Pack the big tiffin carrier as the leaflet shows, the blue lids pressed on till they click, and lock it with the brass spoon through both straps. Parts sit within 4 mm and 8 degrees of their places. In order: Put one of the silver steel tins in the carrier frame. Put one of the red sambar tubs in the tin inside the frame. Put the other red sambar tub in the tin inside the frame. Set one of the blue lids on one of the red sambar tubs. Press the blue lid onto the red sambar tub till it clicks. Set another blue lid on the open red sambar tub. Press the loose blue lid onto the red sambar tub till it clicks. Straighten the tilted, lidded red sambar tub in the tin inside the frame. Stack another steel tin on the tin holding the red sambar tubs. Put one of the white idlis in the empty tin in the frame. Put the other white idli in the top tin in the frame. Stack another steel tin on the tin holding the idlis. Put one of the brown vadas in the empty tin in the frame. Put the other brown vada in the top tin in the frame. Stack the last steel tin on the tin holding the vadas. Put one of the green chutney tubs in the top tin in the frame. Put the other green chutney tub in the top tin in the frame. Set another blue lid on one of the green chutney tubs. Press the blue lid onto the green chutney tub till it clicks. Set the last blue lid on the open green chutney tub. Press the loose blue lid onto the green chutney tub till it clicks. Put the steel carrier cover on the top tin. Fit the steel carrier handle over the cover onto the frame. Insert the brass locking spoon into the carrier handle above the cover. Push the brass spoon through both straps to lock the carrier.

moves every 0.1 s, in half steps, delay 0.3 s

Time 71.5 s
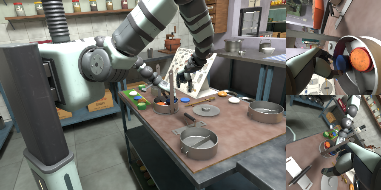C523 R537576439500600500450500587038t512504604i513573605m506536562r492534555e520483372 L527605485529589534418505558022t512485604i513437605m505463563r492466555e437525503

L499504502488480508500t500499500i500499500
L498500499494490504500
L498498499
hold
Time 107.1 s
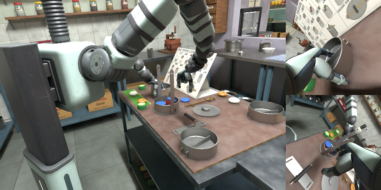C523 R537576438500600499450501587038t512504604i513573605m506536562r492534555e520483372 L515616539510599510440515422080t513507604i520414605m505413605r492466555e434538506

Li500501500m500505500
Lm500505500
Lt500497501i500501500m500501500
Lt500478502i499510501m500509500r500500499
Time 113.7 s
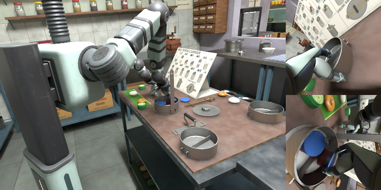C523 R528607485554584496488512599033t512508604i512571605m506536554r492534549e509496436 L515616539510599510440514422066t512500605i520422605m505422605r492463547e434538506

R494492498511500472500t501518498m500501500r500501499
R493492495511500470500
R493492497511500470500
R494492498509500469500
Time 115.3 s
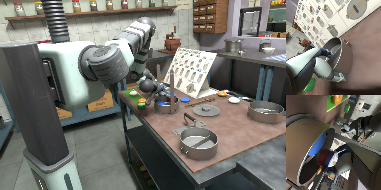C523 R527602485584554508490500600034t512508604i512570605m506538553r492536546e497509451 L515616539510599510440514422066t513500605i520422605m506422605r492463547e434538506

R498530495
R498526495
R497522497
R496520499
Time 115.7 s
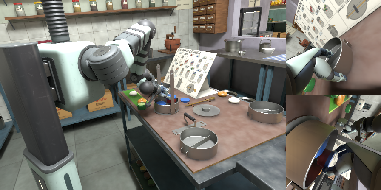C523 R527605485584554508490500600034t512508604i512570605m506538553r492536546e497512452 L515616539510599510440515422066t512500605i520422605m506422605r492463547e434538506

R496512499
R497502497
hold
hold
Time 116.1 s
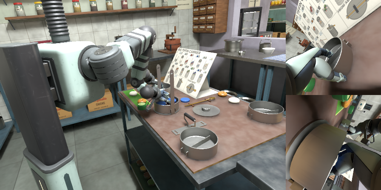C523 R527611484584554508490500600034t512508604i512570605m506538553r492536546e498518453 L515616539510599510440515422066t512500605i520422605m506422605r492463547e434538506

hold
hold
Lt504452491m499527495
R500500496
Rt500518498i502481498
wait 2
Rt500509500i501491500
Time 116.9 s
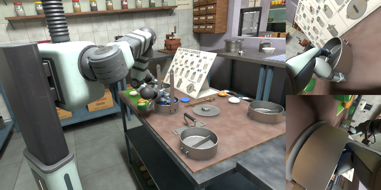C523 R527611484584554508490500600034t512508604i512571605m506538553r492536546e498518453 L515616539510599510440515422066t513500605i520422605m505422605r492463547e434538506

Rt501500500i499500500
Rt500499500i500501500
hold
Rt500499500i501500500
Ri500501500
Rt500495500i500504500
Rt501494500i500507500m500499504r500499504
Rt501495500i500504500m500500505r500498506
Rt501498500m500500505r500498507
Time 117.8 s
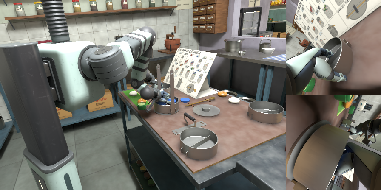C523 R527612484584554508490500600037t511506604i512573605m506538553r492536546e498518453 L515616539510599510439515422066t513500605i520422605m505422605r492463547e434538506

R496490499m500500505
R496476499r500500503
R497472497499500504500m500499504r500500502
R497478497500500506500
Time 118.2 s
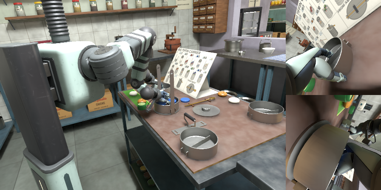C523 R527611484584554508490500600045t512500604i512578605m506538558r492534553e498518453 L515616539510599510439515422066t513500605i520422605m505422605r492463547e434538506

R494482498500500511500
R493480497498500516500
R491476495498500523500
R489472494498500529500
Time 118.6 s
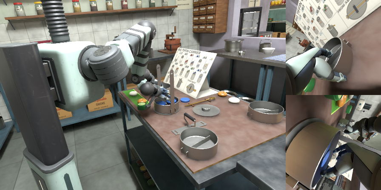C523 R527607484582557508490500600044t512500604i512578605m506537562r492534555e498512451 L515616539510599510439515422066t513500605i520422605m505422605r492463547e434538506

R489474496498500527500
R491478496499498521500
R494486498499498515500
hold
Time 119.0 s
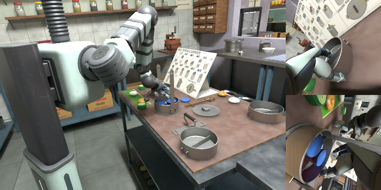C523 R525602483570571506491500600044t512500604i512578605m506537562r492534555e500499445 L515616539510599510439515422066t513500605i520422605m505422605r492463547e434538506

hold
hold
R479496492499498508500 L496474499
R462494481497496518500 L494446500500502500500
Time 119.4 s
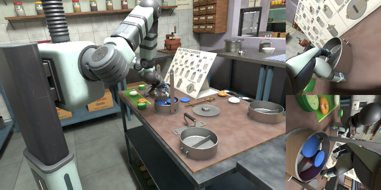C523 R524600483564577506490500599044t512500604i512578605m506537562r492534555e503492439 L515616539510599510439515422066t513500605i520422605m505422605r492463547e434538506

R454490468496494526500 L483414504501508498500
R456490453496492533500 L471398504499514497500
R464492442495492537500 L467392498497518497500
R477496431495492537500 L465394491496518499500
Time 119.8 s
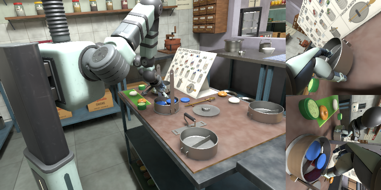C523 R520600481559581506488501599044t512500604i512578605m506537562r492534555e503490436 L515611539510599510439514422066t513501605i520422605m505422605r492463547e433534507

R495496417495492537500 L470396478496516499500
R510498405494492534500e571514362 L474396467497516497500e451444511
R527496401495492530500e549512358 L481398454499514497500e463450503
R540490400495494526500 L486400448498512499500
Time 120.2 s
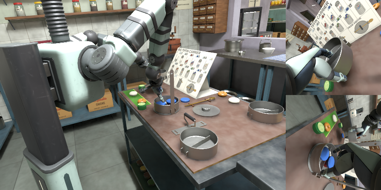C523 R512599467532594505482501598044t512500604i512578605m506537562r492534555e515487420 L507586538513599507429514431066t513501605i520422605m505422605r492463547e420517515

R550480408495496519500 L488404440498512499500
R557472417497496514500 L490410436498512499500
R565464424496498509500e470470444 L493420429496514499500
R565456428495498507500e462458488 L495430417497516497500
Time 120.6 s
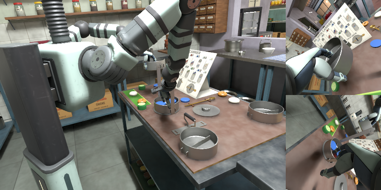C523 R518597445511599503477500597044t512500604i512578605m506537562r492534555e526488390 L504565528515599504423514438066t513501605i520422605m505422605r492463547e411504515

R565452430496498505500e464456516 L498448409497518497500
R563450430499500504500e472466524 L499462399496518499500t502453491i499528497m499527495
R562450427499500504500e481478523 L501474394498516499500
R558454426498498506500e492490521 L505486391498516499500
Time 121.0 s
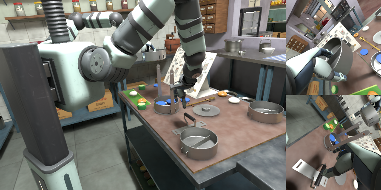C523 R530590431504600501476500597044t512500604i512578605m506537562r492534555e520482376 L503550513517599501417515446066t513501605i520422605m505422605r492463547e408494511

R547462438e503500520 L514498401497514497500
R531472456499500504500e508506518 L521510420496510499500
R517484478 L529518451498508499500
L531520480
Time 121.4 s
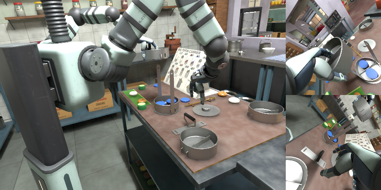C523 R545578413501600500475500597044t512500604i512578605m506537562r492534555e515476380 L504544487517598496410514458066t513502605i520423605m505423606r492463547e412488506

L517512496
L503502499
hold
hold
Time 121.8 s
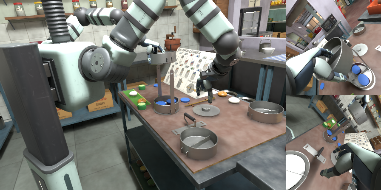C523 R549576409499600500475500597044t512500604i512578605m506537562r492534555e515477382 L511548478517598494409514462066t513502605i520423605m505423606r492463547e420490501

hold
hold
hold
R497498501
L496498500
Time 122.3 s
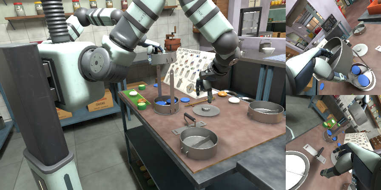C523 R549575409499600500475500597044t512500604i512578605m506537562r492534555e515477382 L511548478518598494409514462066t513502605i520423605m505423606r492463547e421490501

R496498500
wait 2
L501508498501500498500
L503520497
L503526497501500496500
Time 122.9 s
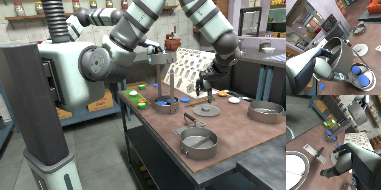C523 R549576410499600500475500597044t512500604i512578605m506537562r492534555e515477382 L511548478518598494409514462066t513502605i520423605m505423606r492463547e421490501

L503524499
L499516502
L496510505502500501500e506514507
L494510504506500502500
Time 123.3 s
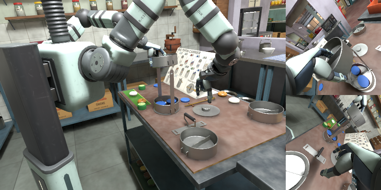C523 R549576410499600500475500597044t512500604i512578605m506537562r492534555e515477382 L512552478518598495409515462066t513502605i520423605m505423606r492463547e422492501

L496512500508500501500
L497516497508500501500
L498518495506500502500
L499522497504500501500
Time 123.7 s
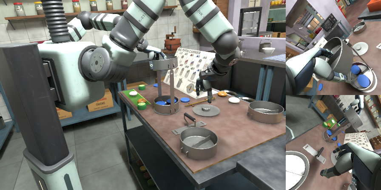C523 R549575410499600500475500597044t512500604i512578605m506537562r492534555e515476382 L513556479518598497409516462066t513502605i520423605m505423606r492463547e424494502

L498526499
L497532497504500501500
L498540495506500500500
L500556496504500500500
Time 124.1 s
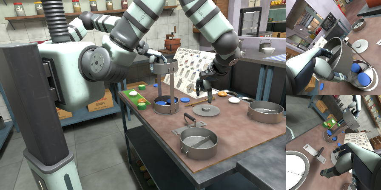C523 R549576409499600500475500597044t512500604i512578605m506537562r492534555e515477382 L513560478517599501409516463066t513502605i520423605m505423606r492463547e426495500

L500570496502500501500
L499580497
L499584497e523556507
L500586496e523564507
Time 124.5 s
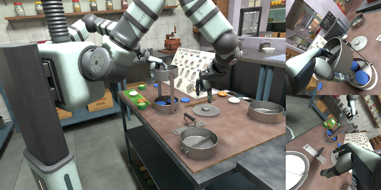C523 R549575410499600500475500597044t512500604i512578605m506537562r492534555e515477382 L513570478516599504409517463066t513502605i520423605m505423606r492463547e430499499

L500584496
L500570496
L500552496
L498536495t501452492m500525495
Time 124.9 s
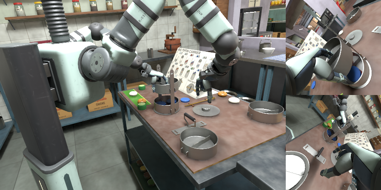C523 R549576410499600500475500597044t512500604i512578605m506537562r492534555e515477382 L514587478516599505409516463066t513502605i520423605m504423606r492463547e435511500

L500526496
L500512496
hold
hold
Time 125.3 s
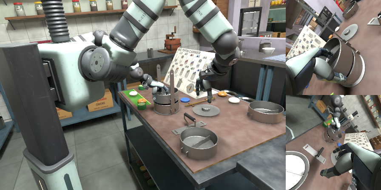C523 R549575410499600500475500597044t512500604i512578605m506537562r492534555e515477382 L514602478516599505409516463066t513502605i520424605m504423606r492463547e438519500

hold
hold
R497502503500498500500
R496506511
R493512519502496501500e510510495
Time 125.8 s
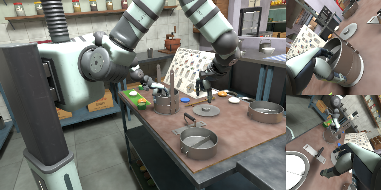C523 R549575410499600500475500597044t512500604i512578605m506537562r492534555e515477382 L514603478516599505409516462066t512502605i520424605m504423606r492463547e438520500

R490518526504494501500e514514490
R490522533506492502500e519520490
R487524540507492503500e521524491
R482524549507490503500e523526489
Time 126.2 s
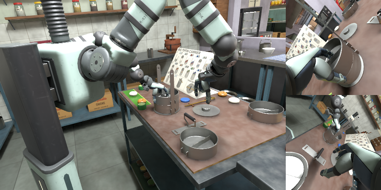C523 R548578413499600501472499596044t512500604i512578605m506537562r492534555e516478382 L514603478516599505409516462066t512502605i520424605m504423606r492463547e438520500

R480524554510490502500e524528488
R477522560513490500500e525532484 Lt504451492i498526498
R475520566513488500500e526538482
R474514569513488499500e526540482
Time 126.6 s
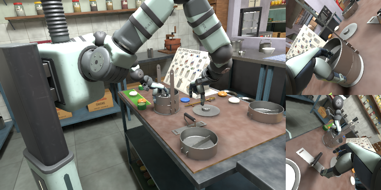C523 R545583423496600506466493594044t512500604i512578605m506537562r492534555e521482380 L514603478515599505409516462066t512502605i520424605m504423606r492463547e438520500

R474504574516488497500e525542479
R474498574516490497500e526546478
R477494566514492497500e524548477
R481494555512492496500e520550475
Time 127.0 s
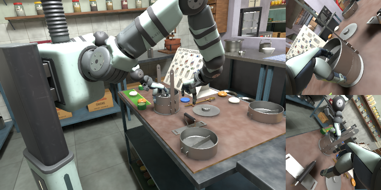C523 R540588438495599515458484589044t512500604i512578605m506537562r492534555e526490376 L514603477515599505409516463066t512502605i519424606m504423606r492463547e438520500

R485496541e518554475
R490498526498498499500e517556472
R498496512496500499500e513556471
R504494500494502498500e509554471
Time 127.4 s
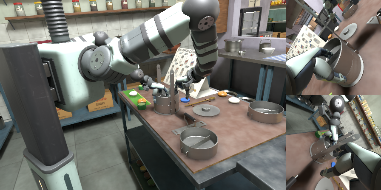C523 R536587451496597524452477584044t512500604i512578605m506537562r492534555e531500371 L514603477516599505409516463066t512502605i519424606m504423606r492463547e438520500

R511490489494504498500e504552467
R517484478493506497500e499550468
R521482467492508499500e496546466
R523482457492508499500e492544469
